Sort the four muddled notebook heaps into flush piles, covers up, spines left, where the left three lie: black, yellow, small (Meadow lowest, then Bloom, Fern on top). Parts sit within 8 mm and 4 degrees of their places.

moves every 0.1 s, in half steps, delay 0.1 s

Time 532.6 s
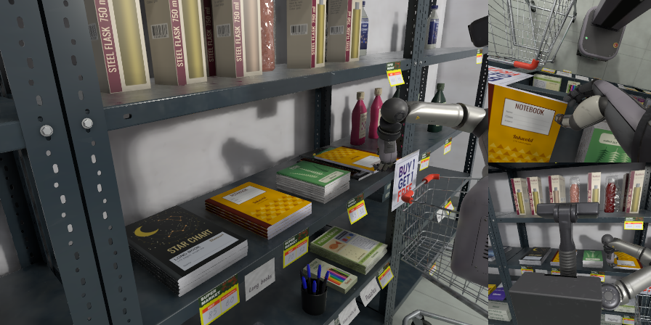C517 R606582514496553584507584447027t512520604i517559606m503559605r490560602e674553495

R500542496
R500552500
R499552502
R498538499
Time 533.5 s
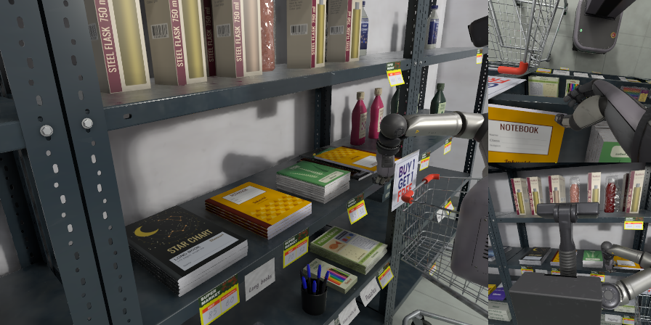C517 R606593513500554584499584446027t512520604i517559606m503559605r490560602e675556496

hold
R498500499
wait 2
R498500516
R498498533
R499500553502502501500
R499500559
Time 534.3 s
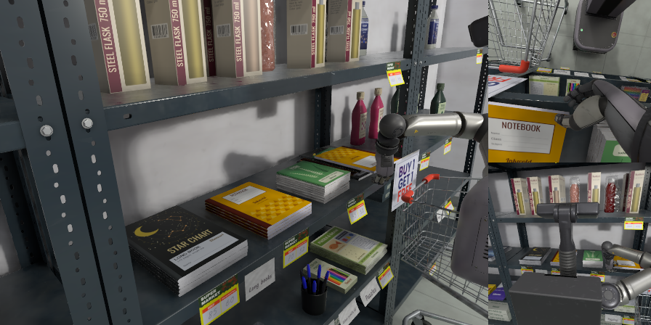C517 R606593515500554584500584446027t512520604i517559606m503559605r490560602e676556496

R499500555
R499496542504500500500
R499492521520500499500
R499486502541500498500
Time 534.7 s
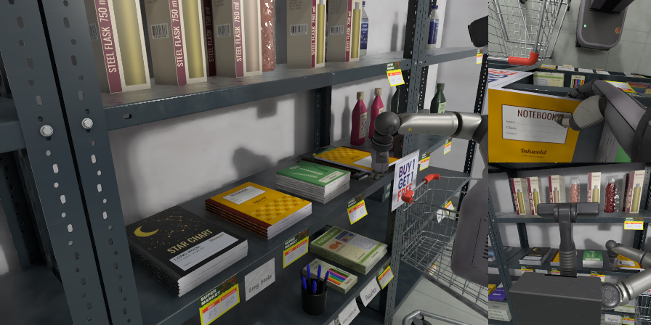C517 R606594525501553585499585447027t512520604i517559606m503559605r490560602e676557497

R499480485569500498500
R500474478588500499500
R498474478587500501500e480500507
R496478482574500502500t500504500i500498499r500496500e475502510
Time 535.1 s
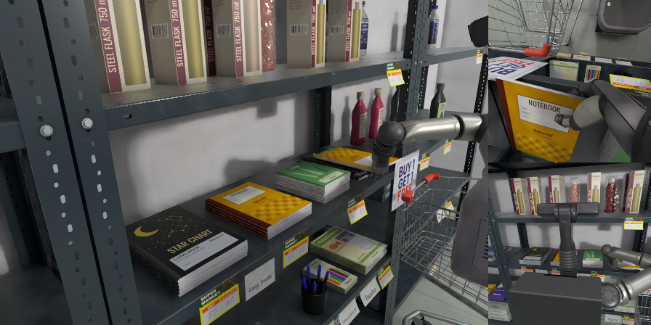C517 R606591526502529596500596471027t512520604i517559606m503559605r490560602e675556497

R498486489546500502500t500505500r500495500e483502506
Rt500505500i500499500r500498500
R499494497t500504500r500501500
Rt500504500i500501500
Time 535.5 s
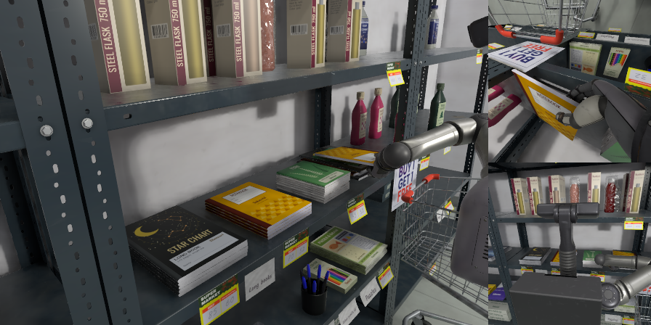C517 R606586523502488599500599512023t512524605i517559605m503559605r490557602e671556498

Rt500504500i500499500
Rt500504500
Rt500504500
Rt500504500
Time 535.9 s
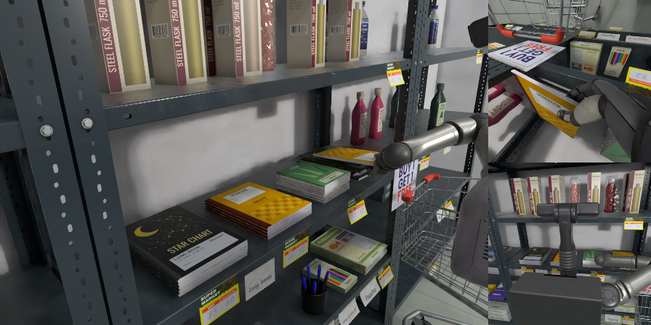C517 R606586523502488599500599512019t512528605i517560606m503560605r490559602e671556498

Rt500504500
Rt500504500
Rt500504500
Rt500502500i500498500r500499500
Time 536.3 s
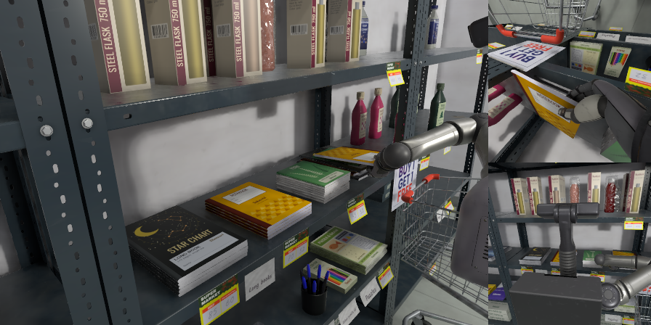C517 R606586523502488599500599512014t513533605i517560606m503560605r489560602e671556498

Rt501508496i500493498m501497499r500498499
Rt502519490i500486496m501494498r500496499
Rt504528482i499480493m501490497r500495499
Rt504527482i499480493r500495499
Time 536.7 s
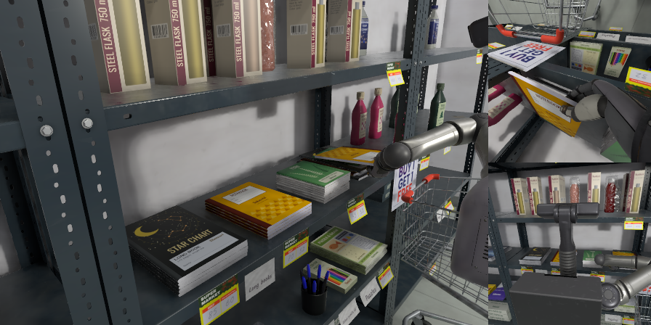C517 R606586523502488599500599512006t513539603i518556605m504558604r489558602e671556498

Rt504526483m500491497r500495499
hold
Rr501495499
hold
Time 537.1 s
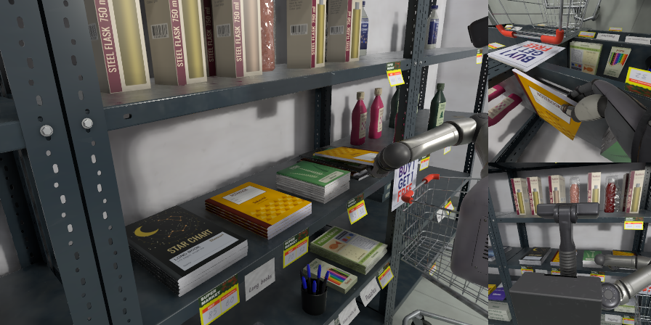C517 R606586523502489599500599511004t513540602i517556605m504557604r489556602e671556498

hold
R501494498
R499482497504500500500
R500466496509500499500
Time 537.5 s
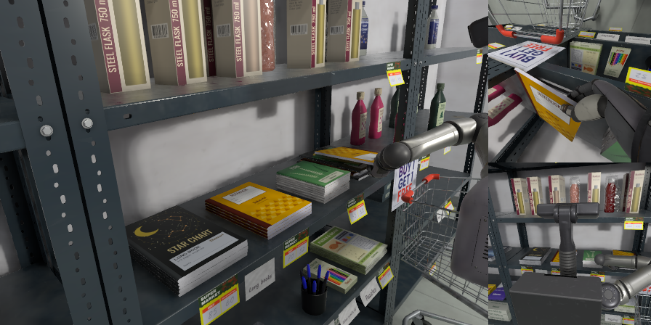C517 R606586523502489599500599511004t514540602i517556605m503556604r490555602e671556498

R500446496513500500500
R500430496517498500500
R500426496519500501500
R500434496517500500500
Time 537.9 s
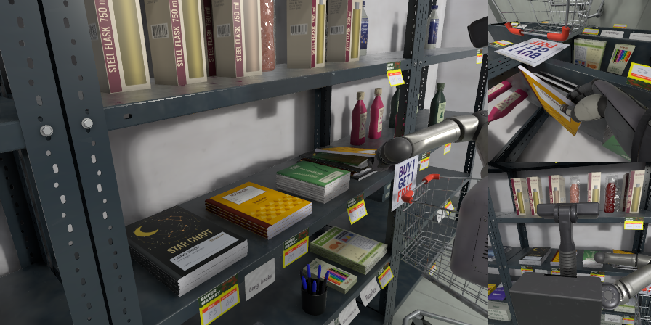C517 R606579523502483599500599517005t514539603i517556605m503556604r490555602e672554497

R499456497513500500500
hold
hold
hold
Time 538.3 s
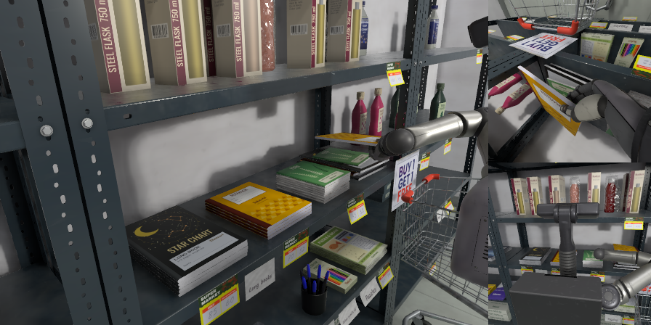C517 R606570523501476597500597524005t514539603i517556605m503556604r490555602e672552496

hold
R483480506498486499500
R464460516494468500500
R446440529490450498500
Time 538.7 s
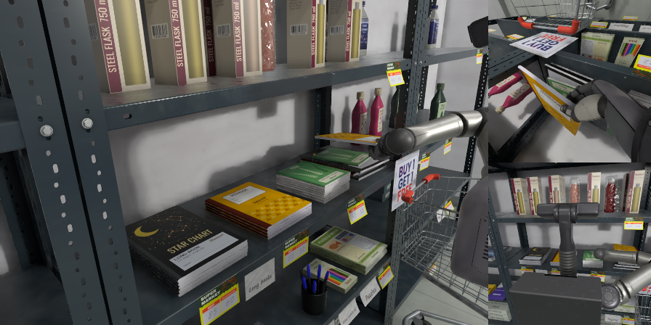C517 R606570523501476597500597524005t514539603i517556605m503556604r490555602e672552496

R438434534486438497500
R439438533489434496500
R446448525493430497500
R459466512496432499500
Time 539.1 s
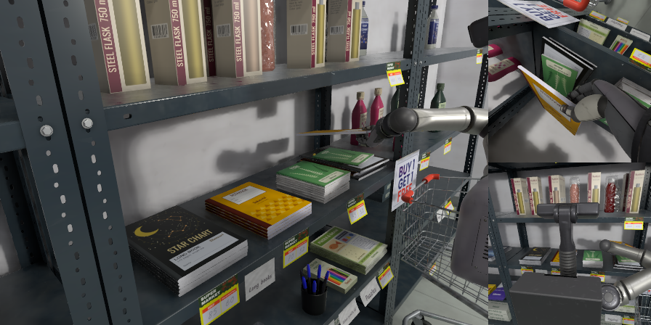C517 R596561528473485595496599515005t514539603i517556605m503556604r490555602e678553494

R471482504500434500500
R478492496502436501500
R481496495502438501500
R484496492502438501500
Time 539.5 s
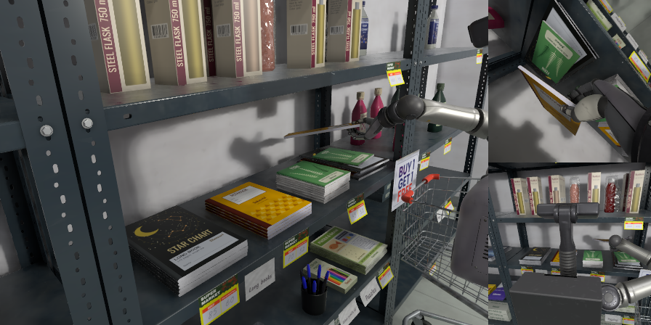C517 R588556530435489575493599509005t514539603i517556605m503556604r490555602e686559492

R485498490501438503500
R491508484504434506500t502527483m500493498
R496520477505430508500
R504536467505426515500
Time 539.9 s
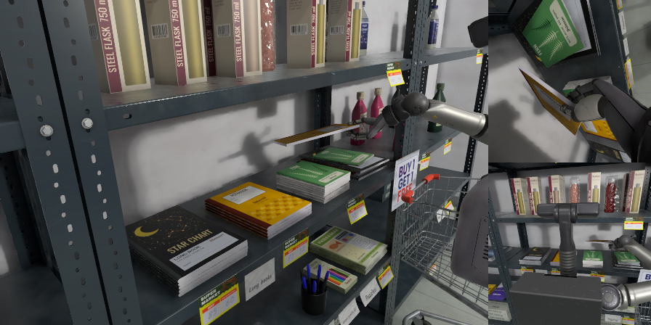C517 R584557528412488546490599505005t513539603i517556605m503556604r490555602e690566491

R510550461504426517500
R511558464504438518500
R509564469503454516500
R503568480502472505500
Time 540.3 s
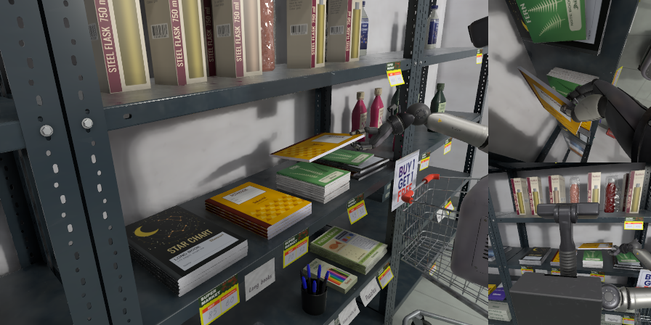C517 R585564521402481506481598501005t513539603i516556605m503556604r490555602e696574487

R499570487503486493500
R496564492502496484500
R495554496503500482500
R497534497500500487500
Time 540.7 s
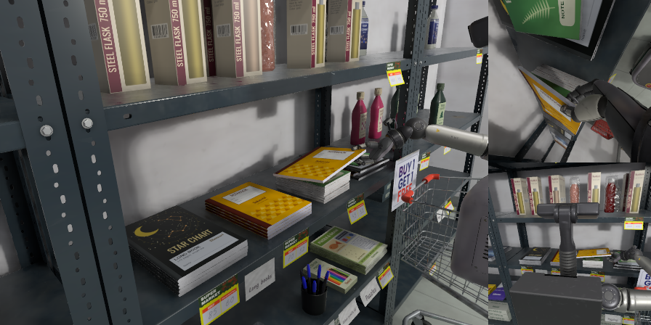C517 R586575518402481493481598500005t513539603i516556605m503556604r490555602e697577486

R499516497498500493500t502521488i500486495m500495498r500497499
Rt501508497i500495499m500499500r500499500
Rt500499500i500501500m500501500r500501500
Rt500498500i500503500m500502500r500502500
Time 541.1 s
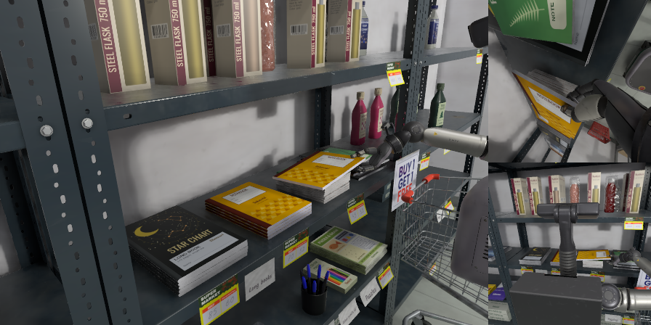C517 R585581518401488494488599500004t512539603i516555605m503556604r490556602e697577487

Rt500497500i500504500m500503500r500503500
Rt501496500i500505500m500504500r500503500
Rt500486501i500505500m500507500r500505500
Rt500486501i501502500m501507500r500505500
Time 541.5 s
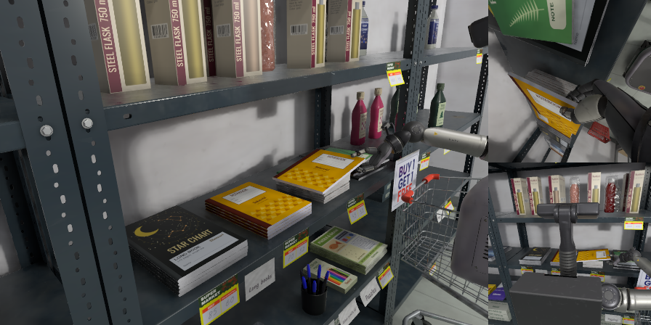C517 R585581518401488494488599499012t512535603i516559605m503560604r490560602e697577487

Ri501499501m501504501
Rt500494501m500500501r500502500
Ri501497500m500496500r500499500
R498500499i500497499m500494500r500497500
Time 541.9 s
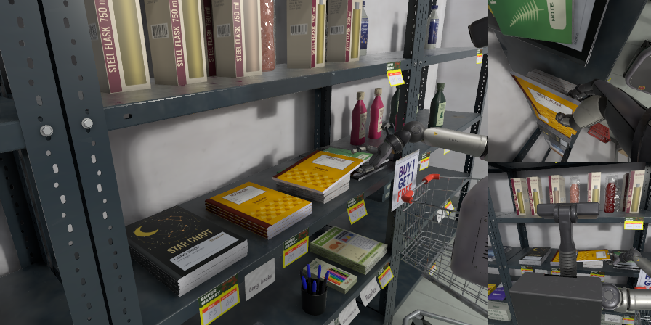C517 R585581518401488494488599499030t512522604i517562606m504566605r490565602e697577487

R498500499501500498500i500497499m500495500r500495500
R496504499500500487500
R494506498501500475500i500498500m500497500r500497500
R491510496504500455500
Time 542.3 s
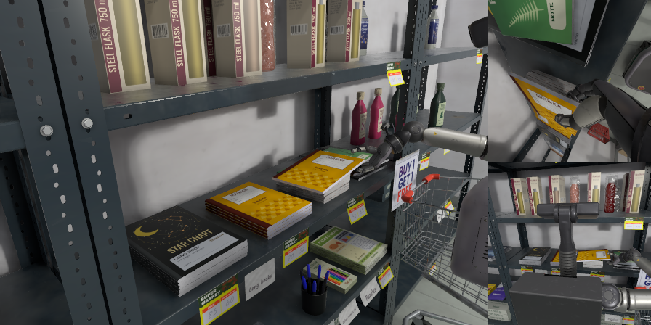C517 R585581518401490494490599499028t512520605i518560605m503561605r489561602e696576487

R486514497506500438500i500500501
R484516496506500427500i500501500
R482516497507500426500
R485514499505502436500
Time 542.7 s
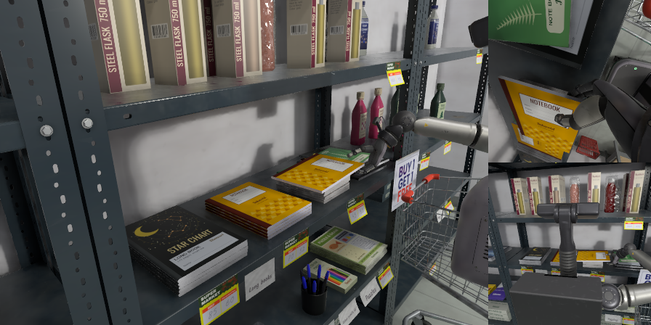C517 R584585518403522493522598501027t512520605i518559606m503559605r490560602e688567492

R490510498504502450500r500499500
R505506498502500471500
R520504499i500499500
R538502501m500501500
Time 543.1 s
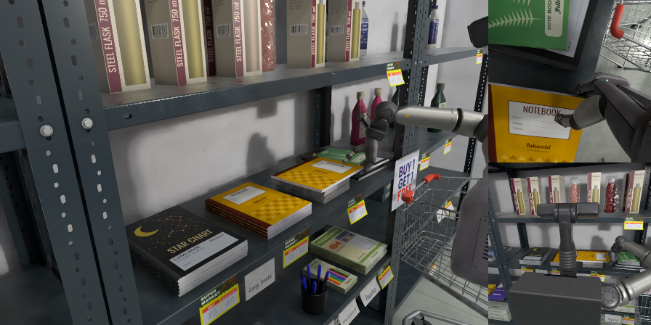C517 R582588518414550494550587503027t512520605i518560605m503559605r490559602e677556496

R551500502
R552498503
R547498500
R530498500
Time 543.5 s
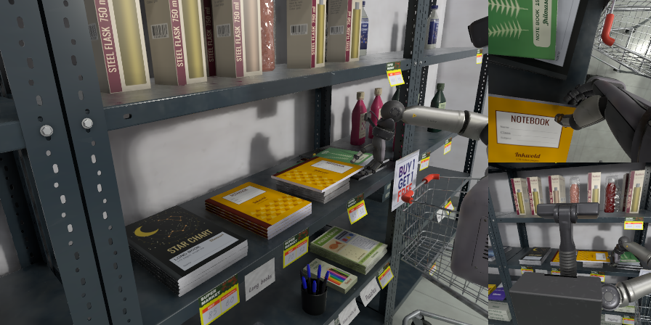C517 R590588518415553494553585504027t512520605i518559605m503559605r490559602e683560494

hold
hold
hold
R516490470500508500500
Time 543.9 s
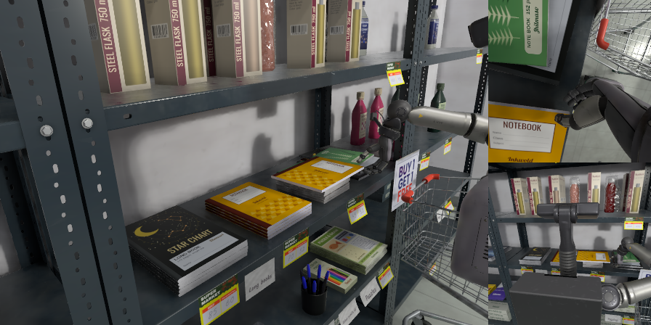C517 R594588519415553494553585504027t512520605i518559605m503560605r490559602e685562493

R532482437500518500500
R537478412500528500500
R529480404500536500500
R504486410500544500500
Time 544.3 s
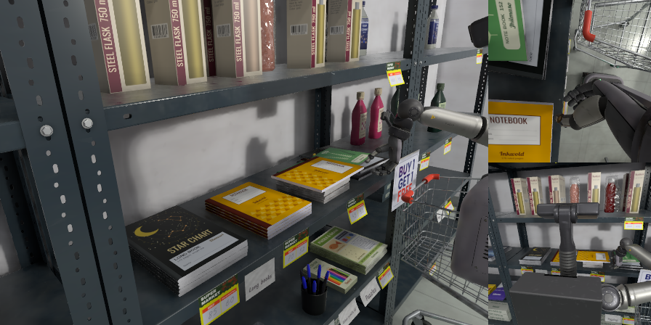C517 R598586511415553501553585499027t512520605i518559605m503560605r490559602e690565491

R480492416500554500500
R454496417498568499500
R439498411498580499500e415396517
R428500402498590499500e377368509
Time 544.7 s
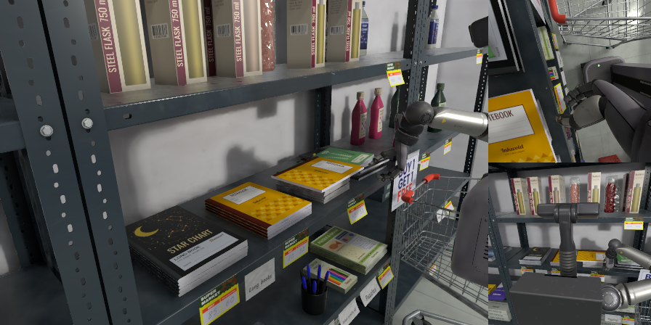C517 R595584495421553532549585480027t512520605i518559605m503560605r490559602e689561491

R419500397500596500500e342354490
R415500396500600500500
R412500399499600502500
R414500404499598502500
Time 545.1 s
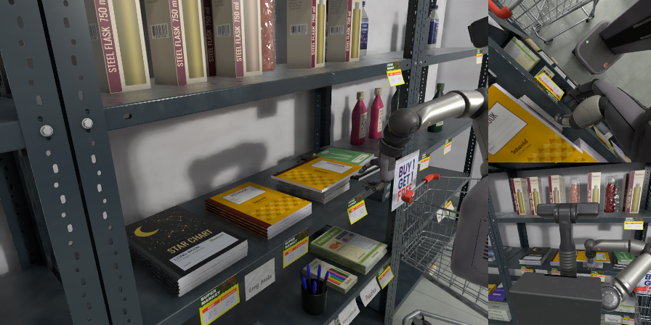C517 R582584480451553569531585457027t512520605i518559605m503560605r490559602e664537490

R418500412499592502500
R427500421499582502500
R437500434499568502500
R459502457499544502500
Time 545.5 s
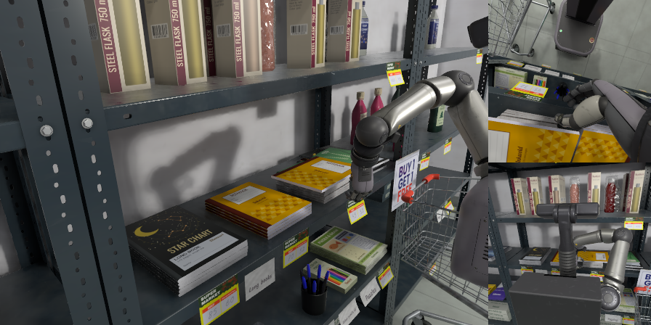C517 R570584466493553585504585447027t512520605i518559605m503560605r490559602e634523476

hold
R496500494500506500500
hold
hold
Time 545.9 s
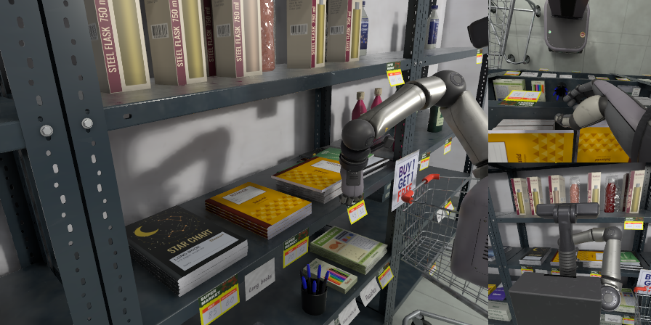C517 R566585462505553585497585447027t512520605i518559605m503560605r490559602e625522470

R467506507500512500500
R439512515500524500500
R416520526500530500500
R415522532500526500500
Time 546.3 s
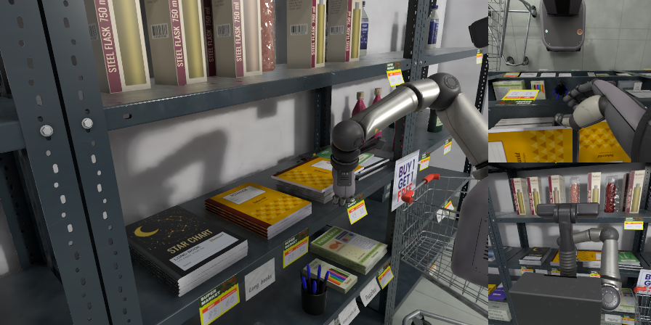C517 R561586464512553584492585447027t512520605i518559605m503560605r490559602e621523469

R443516526502516501500
R471508515
hold
hold
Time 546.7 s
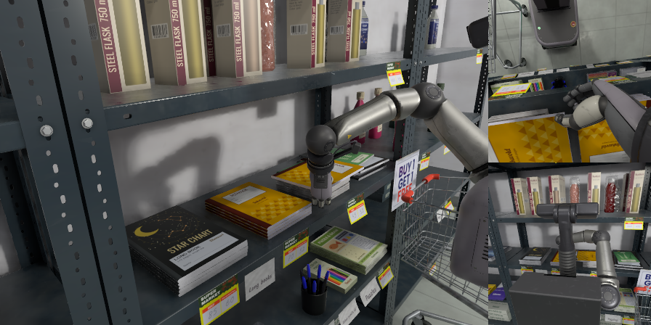C517 R552589468520553582487585449027t512520605i518559605m503560605r490559602e611529466

R501498498500500500500
hold
R502498501
R504498517
R508498535
R513498552
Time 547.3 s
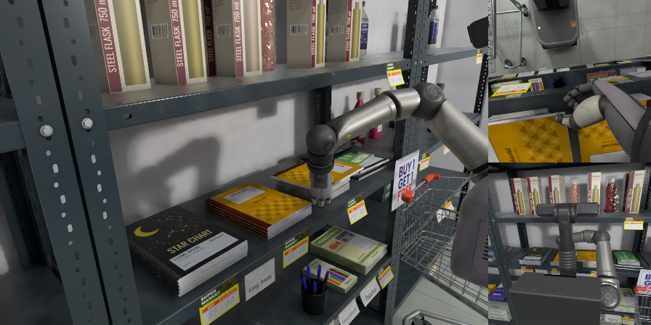C517 R552588468520553582487585449027t512520605i518559605m503560605r490559602e611529467

R515500561
R513500556
R511498545503502499500
R505494521518500496500
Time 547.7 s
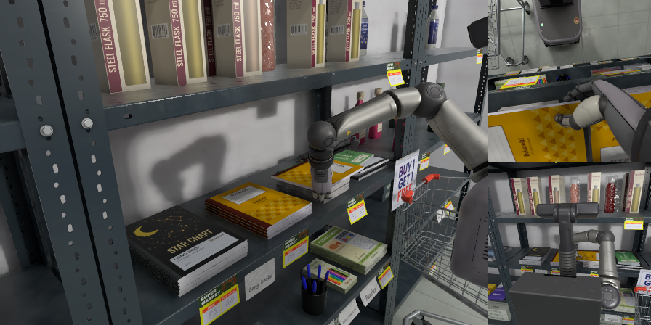C517 R554588478520553582487585449027t512520605i518559605m503560605r490559602e615529471

R499488502541500492500
R497480484570500484500
R495474479589500480500m500499500
R495474479587500479500
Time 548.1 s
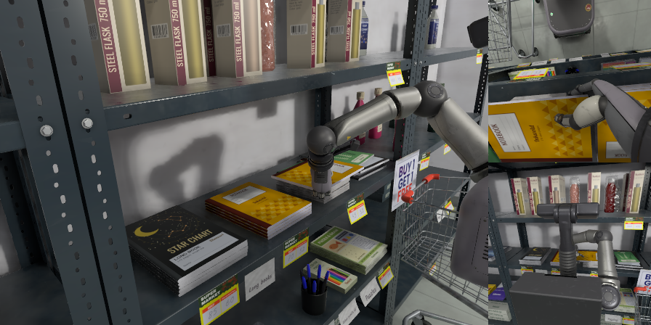C517 R555586481523535591492594466027t512520605i518559605m503560605r489560602e612527466

R497478484572500484500t500506500m500495500r500495500
R499486491545500489500m500494500r500494500
Rt500506500m500499500r500494500
R501496498507500498500t500506499m500501499r500494500
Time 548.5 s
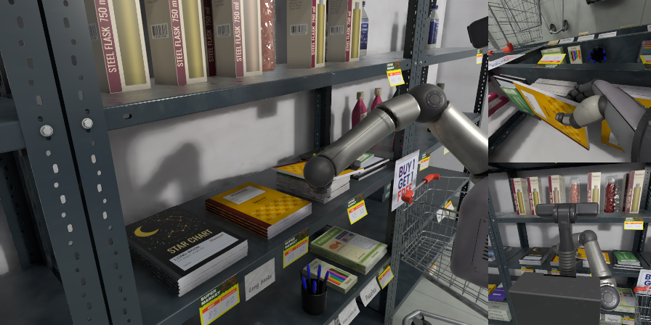C517 R554582478524492597502600508024t512522605i518560605m503558606r489557602e603527450

Rt500506499r500496500
Rt500505500r500499499
hold
Rt500503500
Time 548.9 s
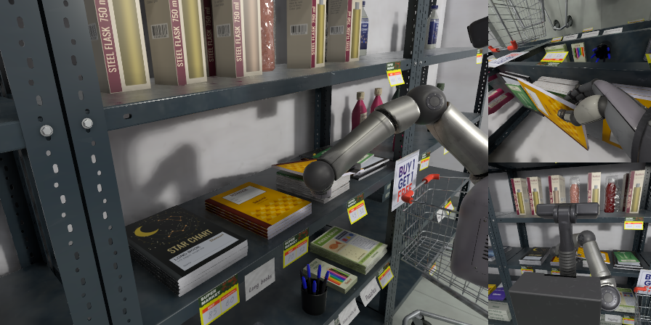C517 R554581478524486596503599513016t512530604i518559605m503558605r489553603e602528449

Rt500505500
Rt500505500r500499500
hold
Rt501508496i500494499m500496499r500498499
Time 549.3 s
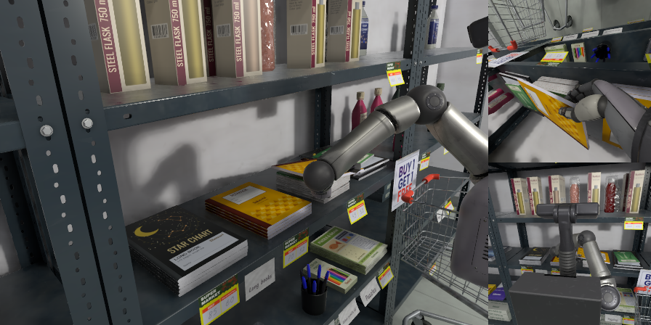C517 R554581478524486596503599513012t513534605i518559605m503558605r489554602e602528449

Rt503520490i500486497m500492498r501496499
Rt504529481i499480493m500489496r501494498
Rt505530480i499479492m500490496
Rr500494498
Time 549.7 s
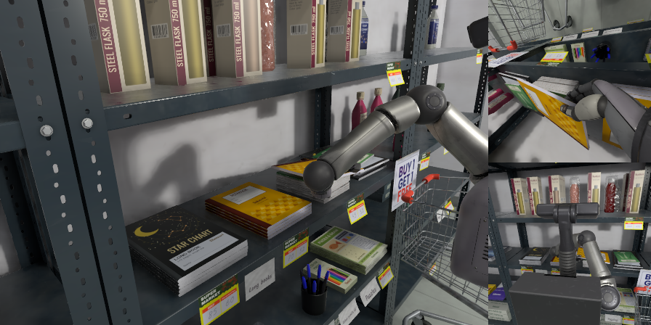C517 R554581478524486596503599513004t513539603i518556605m503555604r490554602e602528449

Rt504529481m501491497
Ri500481493
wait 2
R501494498e500502506
R501478498507500498500e501502509
R501460498514500497500e501500509
R501444496518500496500e503494497
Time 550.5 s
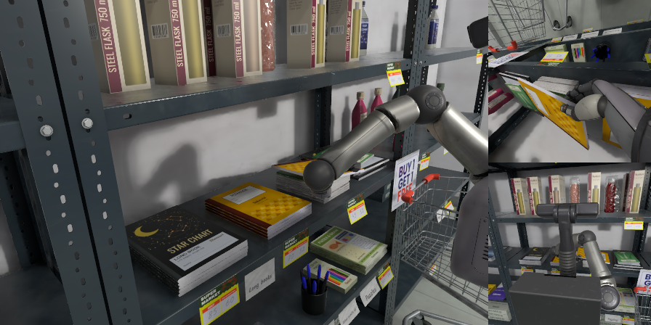C517 R554581478524487596503599513004t514539603i519556605m504555604r489553602e603528450

R500440496521500495500e505490487
R500454496
R501474496511500498500
hold
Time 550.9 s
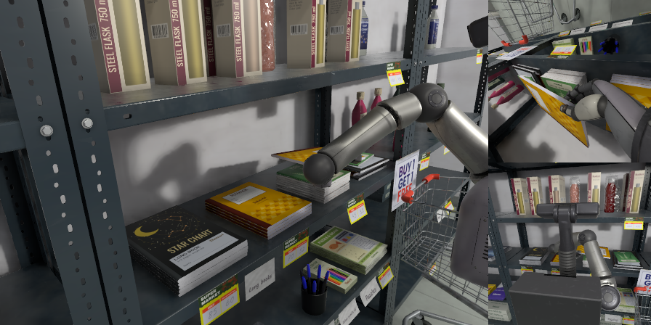C517 R554572478523477595506597522004t514539603i519556605m504555604r489553602e603527449

hold
hold
hold
hold
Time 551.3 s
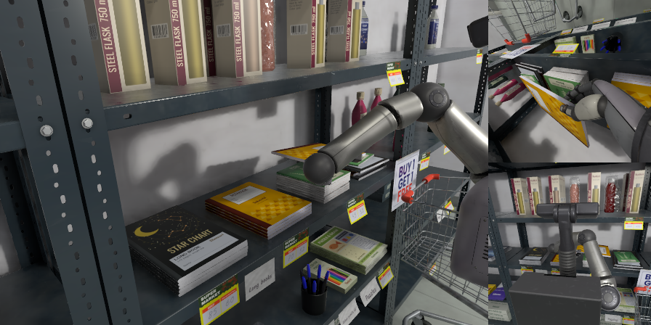C517 R554570477523475594506597524004t514539603i519556605m504555604r489553602e603526448

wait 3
R489480507499486502500
R475462514495472502500
R462442522489456502500
R456434522487444500500
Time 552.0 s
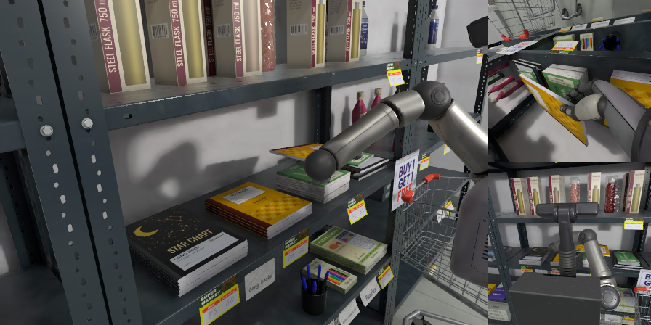C517 R552567479517476596504597523004t514538603i519555605m504555604r489553602e605525449

R457438518488436498500
R464448510492430499500
R475466499496424499500
R485482488498420499500
